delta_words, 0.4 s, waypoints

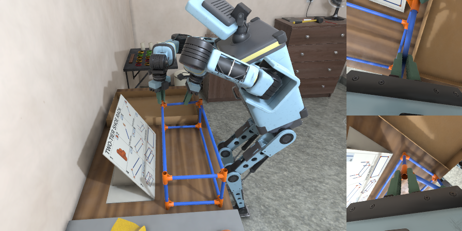R -81 572 1005, 0 100 -1, 65 1 76, 15. L 47 590 1017, -35 93 -4, -12 0 99, 11. Base. Camera 770, -2 55 83, 100 3 0

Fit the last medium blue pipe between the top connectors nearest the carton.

R right 0 close 15 L left 4 tipaway 0 close 11
